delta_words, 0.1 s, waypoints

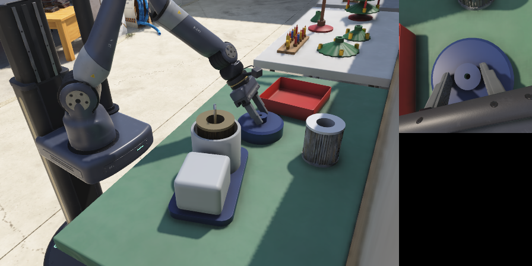R 163 546 913, 51 82 -24, -43 0 -90, 51. Camera 605, -3 55 84, 100 6 0

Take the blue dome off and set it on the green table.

R up 11 near 1 cw 1 open 1
